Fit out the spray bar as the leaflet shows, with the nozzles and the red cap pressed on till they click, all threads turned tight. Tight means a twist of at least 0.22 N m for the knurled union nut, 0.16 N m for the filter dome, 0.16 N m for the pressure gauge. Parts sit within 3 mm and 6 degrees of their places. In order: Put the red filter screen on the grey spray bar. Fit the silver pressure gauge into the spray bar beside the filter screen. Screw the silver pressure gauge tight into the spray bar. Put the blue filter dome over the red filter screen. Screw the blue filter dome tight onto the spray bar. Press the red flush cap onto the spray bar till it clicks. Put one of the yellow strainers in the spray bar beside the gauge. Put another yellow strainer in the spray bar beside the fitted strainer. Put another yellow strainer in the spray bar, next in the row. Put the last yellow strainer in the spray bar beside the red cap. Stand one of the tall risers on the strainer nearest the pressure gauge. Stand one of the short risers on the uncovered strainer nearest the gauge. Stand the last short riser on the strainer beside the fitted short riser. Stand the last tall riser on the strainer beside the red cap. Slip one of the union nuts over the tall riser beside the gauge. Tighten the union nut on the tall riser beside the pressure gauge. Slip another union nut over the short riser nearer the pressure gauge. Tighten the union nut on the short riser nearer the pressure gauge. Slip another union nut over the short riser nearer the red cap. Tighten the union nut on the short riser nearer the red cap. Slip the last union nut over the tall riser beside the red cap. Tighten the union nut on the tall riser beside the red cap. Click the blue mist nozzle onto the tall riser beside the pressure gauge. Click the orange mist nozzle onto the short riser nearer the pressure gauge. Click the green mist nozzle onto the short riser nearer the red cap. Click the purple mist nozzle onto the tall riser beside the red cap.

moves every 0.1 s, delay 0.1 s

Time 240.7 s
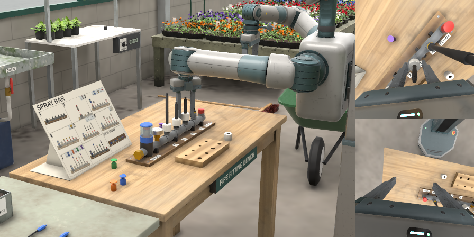C518 R580645878500600500457500410128e643591933 L507688841500600500591500541049e507606757

L500498498500440500500
L500498498500432501500
L501498499500428500500e501497502
L501499499500426500500
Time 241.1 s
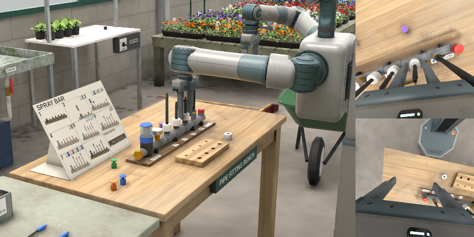C518 R580645878500600500457500410128e643591933 L507688841500600500547500588049e507604757

L501499499500426500500
L501500499500426500500e501497502
L501499498500426500500
L500499498500426500500e502492504
